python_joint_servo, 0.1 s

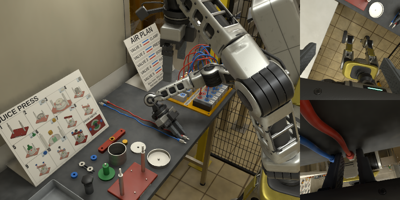R joints 70 17 -100 42 -59 106 -141, 403 -146 15, -76 19 -62, -24 -97 0, 22. L joints 162 22 -128 68 149 -115 36, 361 182 564, 0 0 -100, 0 -100 0, 110. Torso joints 467. Base. Camera 183 828 952, 28 -75 -60, -93 -36 0
right.servo_j([1.215, 0.292, -1.744, 0.739, -1.033, 1.846, -2.469])
right.gripper.move(0.022)
left.servo_j([2.827, 0.391, -2.233, 1.180, 2.600, -2.008, 0.624])
left.gripper.move(0.110)
torso.move(0.467)
base.move(0.000, 0.000, 0.000)

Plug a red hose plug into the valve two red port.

right.gripper.move(0.000)
